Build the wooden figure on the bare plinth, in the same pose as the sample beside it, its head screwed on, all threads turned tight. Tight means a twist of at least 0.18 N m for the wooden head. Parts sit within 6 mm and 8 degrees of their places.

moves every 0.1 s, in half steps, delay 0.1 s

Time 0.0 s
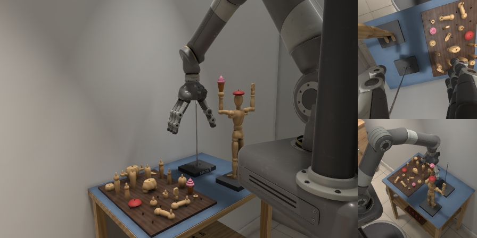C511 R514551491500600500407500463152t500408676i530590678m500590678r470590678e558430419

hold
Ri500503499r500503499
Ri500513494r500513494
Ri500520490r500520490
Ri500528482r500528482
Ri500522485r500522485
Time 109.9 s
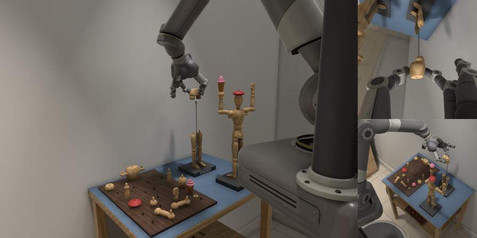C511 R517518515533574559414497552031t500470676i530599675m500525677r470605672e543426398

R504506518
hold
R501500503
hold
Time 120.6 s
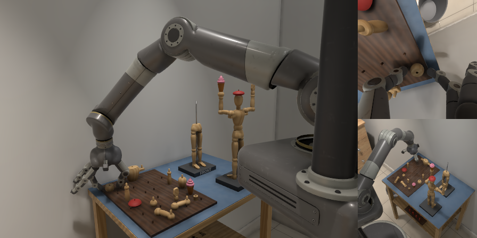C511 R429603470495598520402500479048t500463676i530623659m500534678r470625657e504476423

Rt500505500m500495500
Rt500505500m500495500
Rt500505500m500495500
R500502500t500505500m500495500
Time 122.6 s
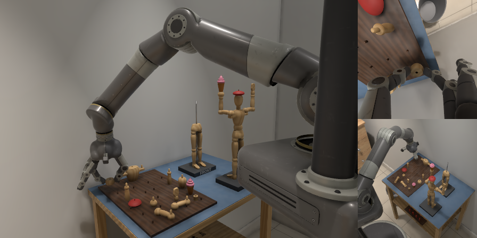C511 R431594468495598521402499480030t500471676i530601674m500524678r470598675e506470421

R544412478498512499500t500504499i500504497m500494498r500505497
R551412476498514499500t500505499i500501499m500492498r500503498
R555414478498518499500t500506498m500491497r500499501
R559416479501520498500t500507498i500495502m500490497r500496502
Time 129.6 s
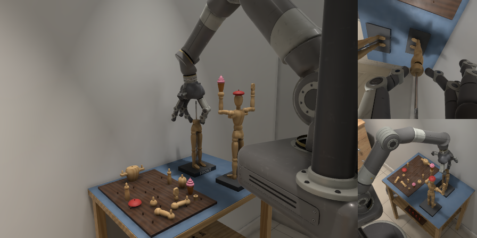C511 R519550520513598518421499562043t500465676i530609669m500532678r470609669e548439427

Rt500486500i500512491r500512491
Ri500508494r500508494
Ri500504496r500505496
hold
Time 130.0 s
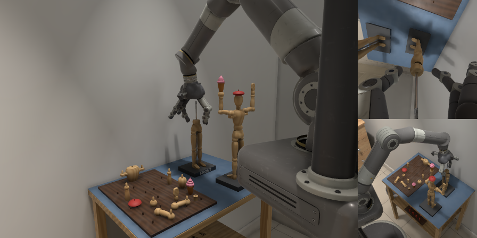C511 R519550520513598518421499562074t500450676i530623659m500548678r470623659e548439427

R495500492500498500500i500502498
R484500479500494500500i500505496
R468504465500486500500i500505496
R451512452500478500500
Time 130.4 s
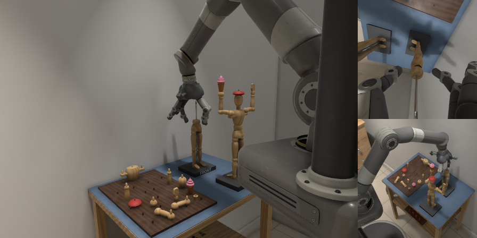C511 R516550517512598518419499559075t500449676i530623659m500548678r470625657e548438426

R439520446500472500500
R437526445500468500500
R438528449499464502500
R440528454499462502500
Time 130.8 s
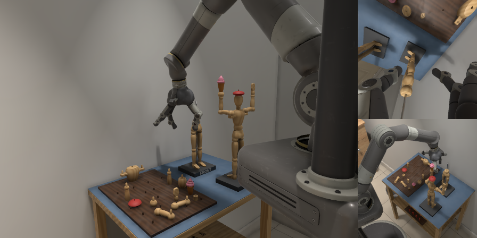C511 R503555505508598520408499539075t500449676i530624658m500548678r470625657e545436422

R441526459499464502500
R443526464500464500500
R442524468500464500500
R443522470499464502500
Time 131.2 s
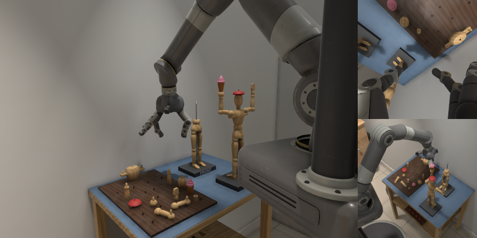C511 R490560497502598522401499512075t500449676i530623658m500548678r470625657e543437421

R442518472499462502500
R439516475500462500500
R435516478500464500500
R434518482499464502500
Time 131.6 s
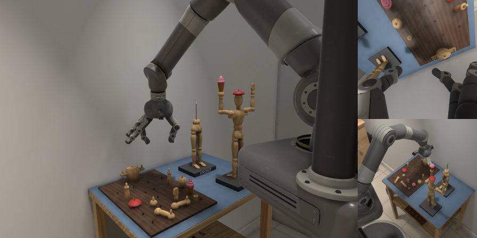C511 R476565491496598521401499483075t500449676i530623658m500548678r470625657e540439423

R435524487499464502500
R434536493500464500500
R439550499500464500500
R449560505499468502500
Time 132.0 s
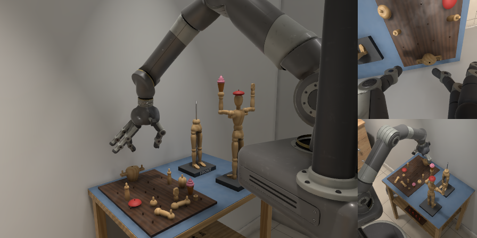C511 R462571488490598518410499457075t500449676i530623658m500548678r470625657e535446427

R461560507499472502500
R466554507499478502500
R468542505501484503500
R473528505502490501500
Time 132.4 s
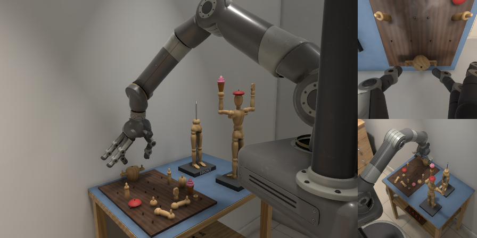C511 R453584490487598515420498440075t500449676i530623658m500548678r470625657e530457435

R480516501500494500500
R489506500499496502500
R498502499
R500500500
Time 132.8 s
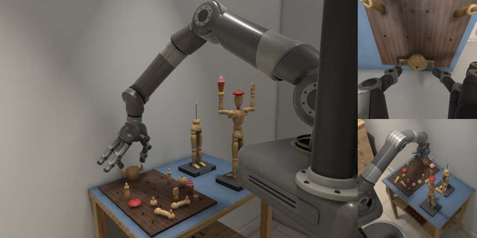C511 R449587490486598515423498436075t500449676i530623658m500548678r470625657e527462437

hold
hold
hold
Rt500492500m500508500
Rt500483500m500517500
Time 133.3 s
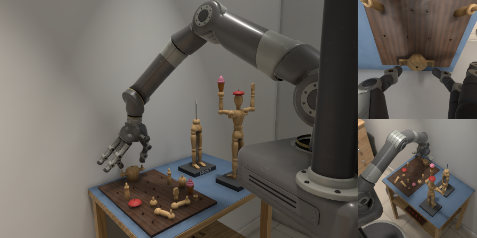C511 R449587490485598515423498436075t500449676i530623658m500548678r470625657e527462437

Rt500480500m500522500
Rt500482500
hold
hold
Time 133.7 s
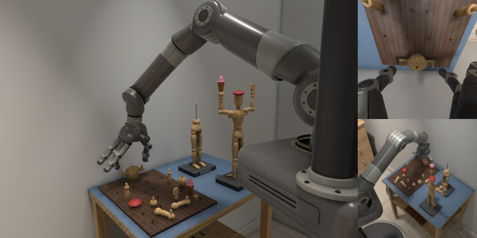C511 R449587490485598515423498436113t500432676i530623658m500568679r470625657e527462437

Rt500498500
hold
hold
hold
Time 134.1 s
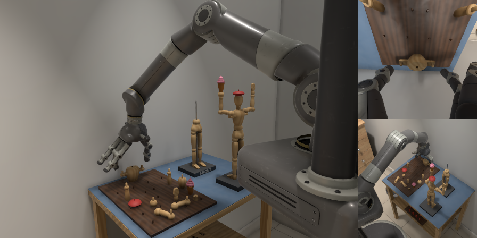C511 R449587490485598515423498436120t500427676i530623658m500571678r470625657e527462437

R500504500
R500512500
R500522500
R498528499
R501530498
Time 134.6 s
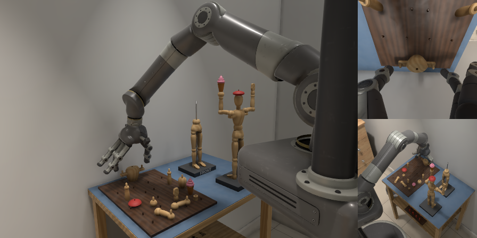C511 R449590490485598514423498436121t500427676i530623658m500571678r470625657e526464438

R501528498
R500522500
R500514500
R502510501
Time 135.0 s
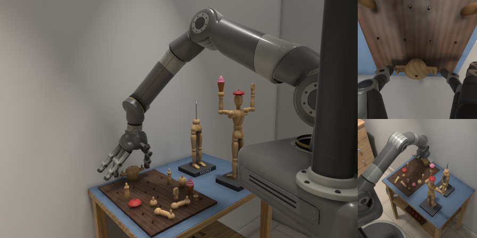C511 R448596490485598515423498436121t500427676i530623658m500571678r470625657e525467439

R502506501
hold
hold
hold
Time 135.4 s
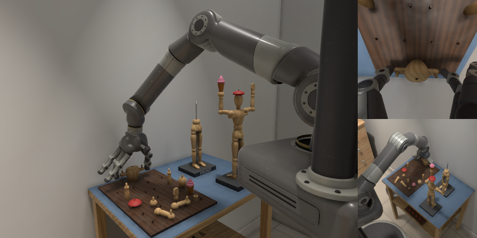C511 R449597490485598515423498436121t500427676i530623658m500571678r470625657e524468439

Rt500506500m500496500
hold
Rm500496500
Rm500495500
hold
Rm500495500
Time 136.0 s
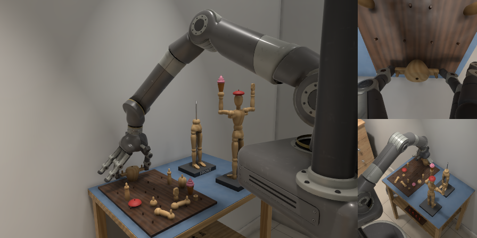C511 R449597490485598515423498436111t500432676i530623658m500566678r470625657e524468439

Rt500502500m500495500
Rt500503500m500499500
Rt500501500i500501499m500497500
Rt500506500i500498501m500489500r500497502
Rt500510501i500494505m500481500r500493506
Rt500512501i500492507m500480500r500492507
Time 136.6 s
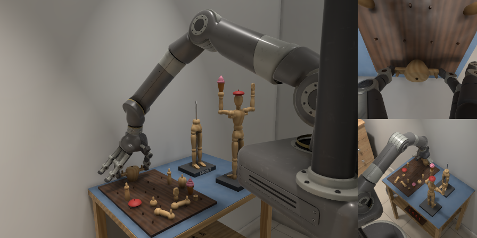C511 R449597490485598515423498436106t500433676i530621661m500562678r470623659e524468439

Rt500514500i500493506m500479499r500492506
Rt500515500i500494504r500492506
Ri500495504r500492506
Rt500514500i500497502r500492505
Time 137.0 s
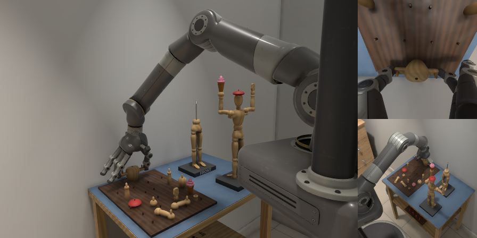C511 R449597490485598515423498436104t500434676i530609669m500561678r470613666e524468439

Rr500492505
R500490500r500496503
R500474500i500499501r500494503
R504450501
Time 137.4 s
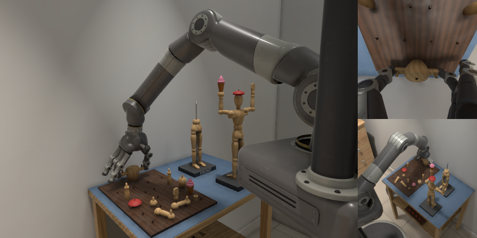C511 R449596490485598515423498436104t500434676i530608670m500561678r470607671e525468439

R509428503r500501499
R515410506500498500500
R519400507
R523394508500498500500
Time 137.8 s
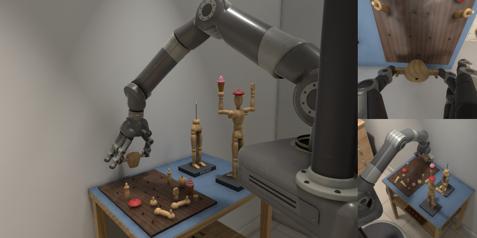C511 R451579491485598515423498436104t500434676i530606672m500561678r470601674e530459436

R526394510
R532396512499496497500
R536398513499496497500
R539400516500496500500
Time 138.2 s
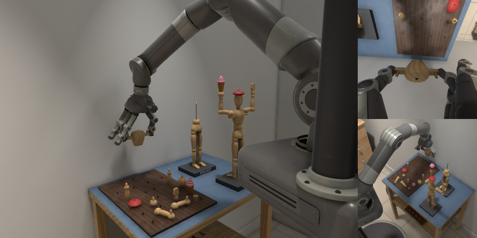C511 R458553494485598515425498434104t500434676i530606672m500561678r470603674e541445430

R543402516500496500500
R551406519
R556412523499496497500
R565420526
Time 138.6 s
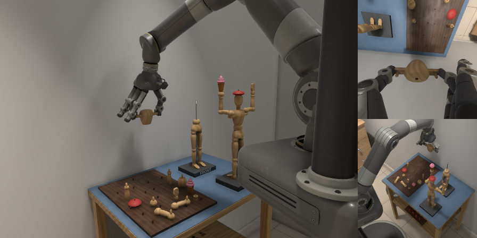C511 R467535497484598515427498432104t500434676i530606672m500561678r470603674e549438426

R574426530500496500500
R580434532
R586444534498498499500
R589454535499496497500
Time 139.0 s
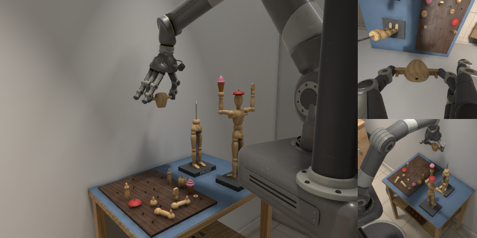C511 R484520503484598514429498430104t500434676i530606672m500561678r470603674e559432422

R595464537
R595474537500498500500
R589486537500498500500
R577496535
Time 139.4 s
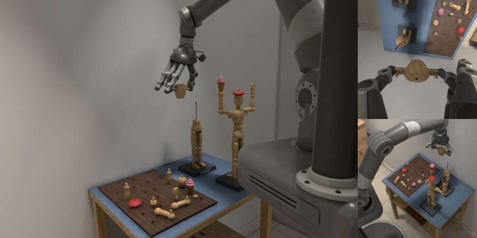C511 R504512511484598514431498428104t500434676i530606672m500561678r470603674e567429420

R564506530
R550512525
R535512521501498498500
R522510516
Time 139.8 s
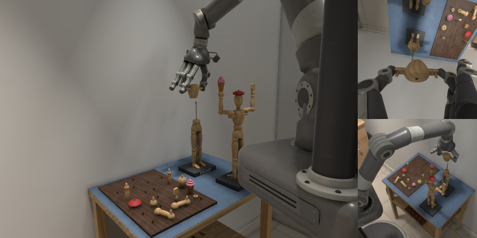C511 R517514517484598514431499428104t500434676i530606672m500561678r470603674e572429421

R510506508
hold
hold
R500500500
hold
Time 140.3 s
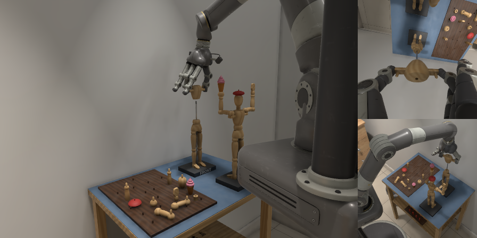C511 R519515519484598514432499427104t500434676i530606672m500561678r470603674e573430422

hold
R499502502
R499506502498500499500
R499508502
R500508500
R500506500
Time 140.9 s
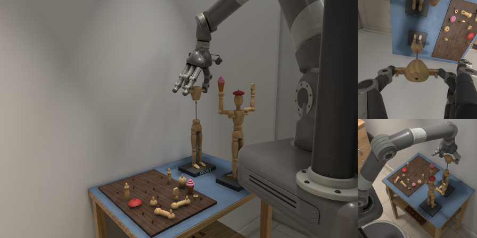C511 R519516520485598513432499427104t500434676i530606672m500561678r470603674e573430423

R500506500
R500508500
R501510498
R501514498
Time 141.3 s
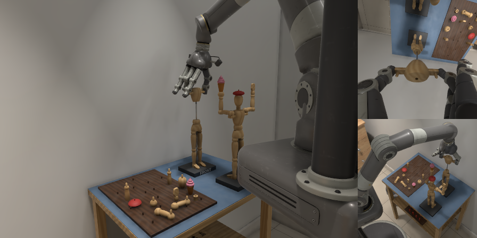C511 R519518520485598513432499427104t500434676i530606672m500561678r470603674e573431424

R500522500
R500530500
R500536500
R500536500
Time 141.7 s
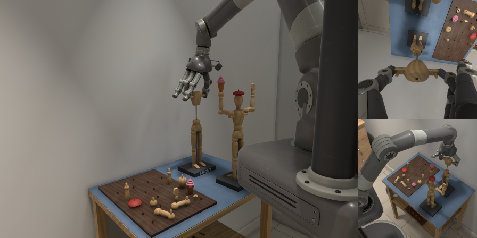C511 R519523519485598513432499427104t500434676i530606672m500561678r470603674e573431425

R500538500
R500538500
R500534500
R501530498
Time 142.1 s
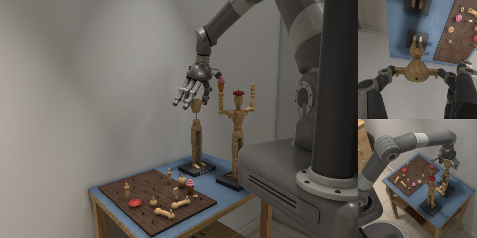C511 R519531520485598513432499427104t500434676i530606672m500561678r470603674e573433427

R501526498
R502520501
R500514500
R500508500
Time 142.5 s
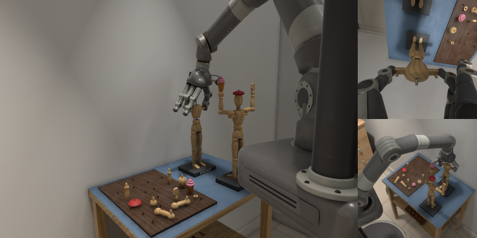C511 R519537519485598513432499427104t500434676i530606672m500561678r470603674e573434429

R500506500
R500504500
hold
hold
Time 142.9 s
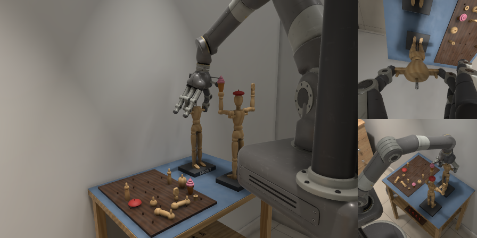C511 R519539519485598513432499427104t500434676i530606672m500561678r470603674e573434429

Rt500507500m500489500r500503498
Rt500501500i500501500m500500501r500501500
Rt500499500m500502500
Rt500497500m500503500
R500502500t500496500i500501500m500503500
Rt500492500i500505497m500508500r500506496
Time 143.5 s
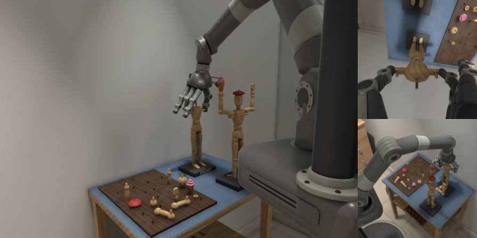C511 R519539520485598513432499427109t500432676i530606671m500564678r470603673e573434429

Rt500495500i500511492m500507500r500514491
Rt500497500i500512491m500504500r500516488
Ri500508494m500501500r500515489
Ri500505496r500510492
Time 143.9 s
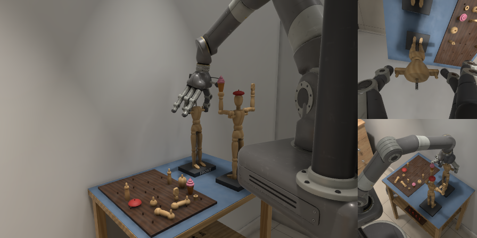C511 R519539519485598513432499427120t500427676i530615665m500571678r470616664e573435430

R500492500i500505495r500506495
R499478497i500506495r500503497
R497462497i500507494
R495450496
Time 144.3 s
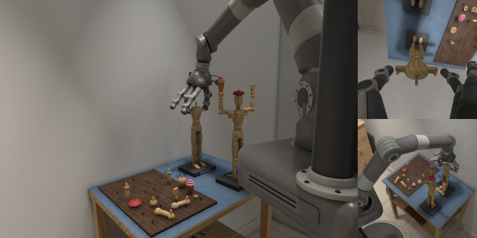C511 R519535519485598513432499427121t500427676i530623658m500571678r470624658e573433428

R496446494r500501499
R496452494
R498462495
R499472497
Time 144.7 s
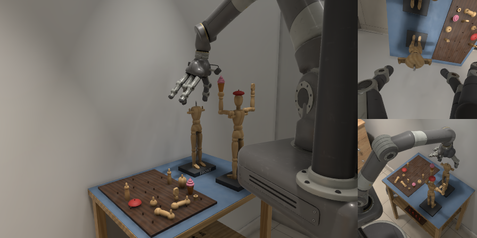C511 R518525518485598513432499427121t500427676i530625657m500571678r470624657e573431425

R499484497
R499494497
hold
R500500500
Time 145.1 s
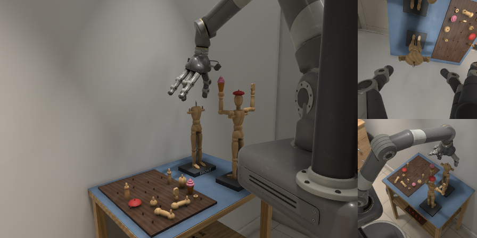C511 R518522518485598513432499427121t500427676i530625657m500571678r470624657e573430423

hold
R501492496t500509500m500492500
R500476487t500512500m500488500
R496472471499498502500m500488500
R492480452498494499500t500508500m500488500
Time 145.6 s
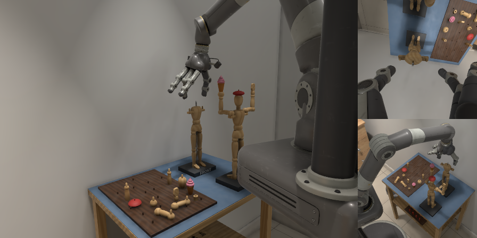C511 R518519516484598513432499427105t500434676i530625657m500563678r470624657e573429422

R490500435496488499500t500505500m500488500
R485524418496482499500t500505500m500488500
R484542409497478497500t500506500m500488500
R483550408495476496500t500508500m500488500
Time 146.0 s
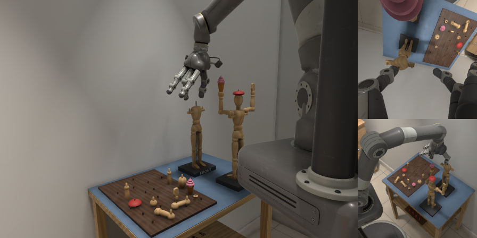C511 R515521500484598510440498420085t500440676i530625657m500549678r470624657e574425413

R481558412493474495500t500509500m500488500
R482562415493470495500t500509500m500488500
R484566415493468495500t500511500m500488500
R484568417493468495500t500512500m500488500
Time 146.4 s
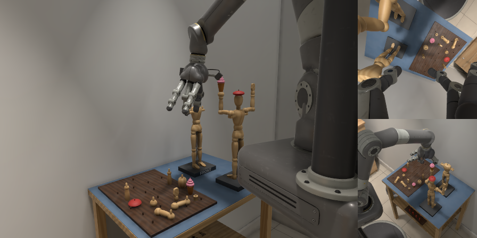C511 R511534480486599503458497409063t500449676i530625657m500535678r470624657e573422407

R484572422493468495500t500512500m500488500
R485576426494468493500t500512500m500495500
R486580429496468494500t500512500m500495500
R486584433496468494500t500512500m500497500
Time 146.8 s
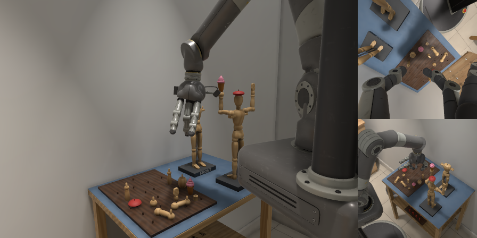C511 R508551463491600496481494402039t500462676i530625657m500524678r470624657e571423409

R487586436496470494500t500512500
R489590443498470495500t500502499m500496499
R491588448498474495500t500504498i500497502m500490497r500496504
R492584452500478496500t500501500i500499500m500499500r500501500
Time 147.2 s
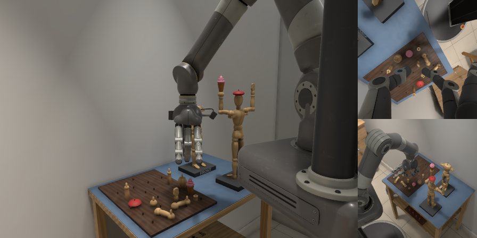C511 R505570450497600492505492400025t500472676i530625657m500520678r470624657e565428418

R495576462500482496500t500505499i500499500m500495498r500498502
R497564469499486497500t500509498i500494505m500492497r500496503
R498550478501492498500t500500501i500502499m500503501r500501499
R500538483501494498500t500501500i500501500m500499500r500503498
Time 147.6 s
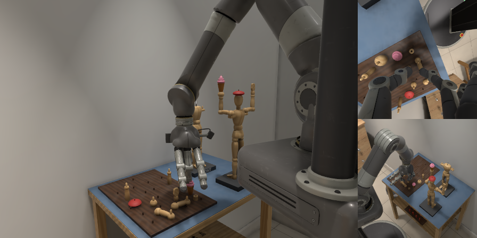C511 R504586442501600491517491402012t500477674i530621660m500513675r470619662e557435426

R500524487500496500500t500499502i500504496m500509503r500507494
R500512494
R501504498
Ri500505496
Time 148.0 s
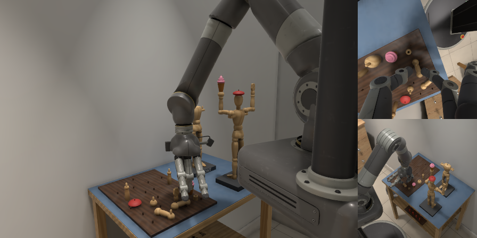C511 R504591439501600491519491402020t500477676i530621660m500520678r470625657e553438429

Ri500505496
hold
hold
R502508501
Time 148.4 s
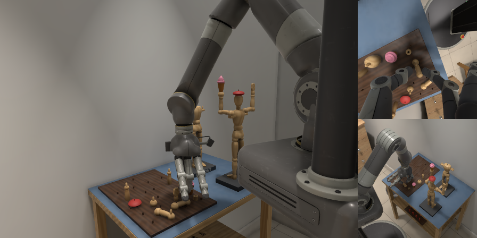C511 R504591439501600491519491402021t500477676i530624657m500521678r470625657e553438429

R502516501500498500500
R502522501
R502526501
R502524501
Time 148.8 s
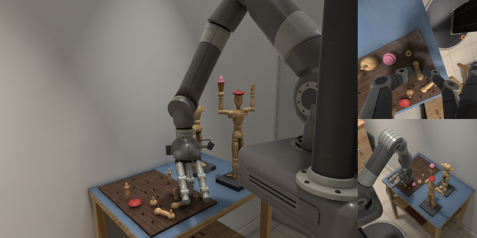C511 R505595439502600491520491402021t500477676i530625657m500521678r470625657e551440430

R500522500
R499516502
R500510500
R500504500
